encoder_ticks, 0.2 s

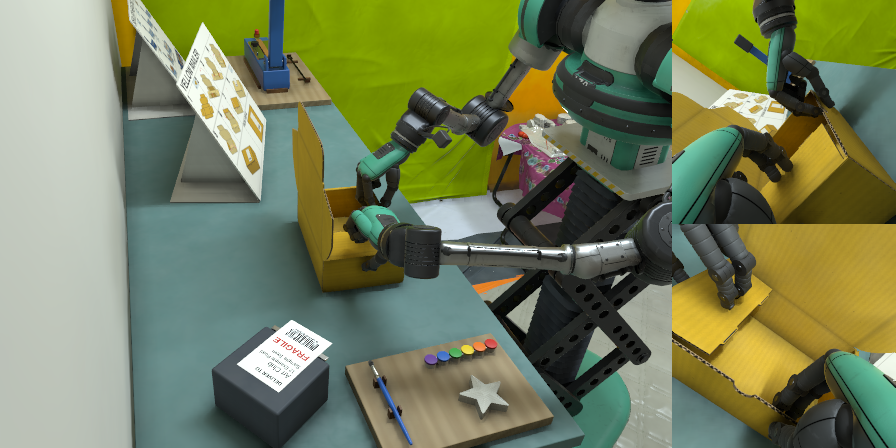R joints 20 14 -32 114 5 -86 38, 474 -54 54, -2 11 -99, 100 1 -2, 0, tips 14 40 124, 23 53 125, 5 52 126, -10 43 56, -22 42 51. L joints 53 37 -53 70 121 -61 -96, 553 87 74, 21 -46 -86, 12 89 -45, 49, tips 15 -15 124, 24 -80 125, 6 -78 125, -10 -40 66, -22 -39 59. Torso joints 283. Base. Camera 866 865 689, -26 -79 -56, -96 29 4
2280,2204,1686,3341,2101,1064,2475,0,14,40,124,23,53,125,5,52,126,-10,43,56,-22,42,51,2651,2470,1441,2848,3425,1348,958,49,15,-15,124,24,-80,125,6,-78,125,-10,-40,66,-22,-39,59,283,0,0,2048

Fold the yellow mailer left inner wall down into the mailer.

2281,2204,1686,3338,2101,1065,2475,0,16,65,112,21,41,121,5,40,119,-10,43,55,-22,42,51,2645,2492,1412,2910,3354,1418,990,43,15,-16,124,24,-76,125,6,-74,125,-10,-40,66,-21,-39,60,283,0,0,2048
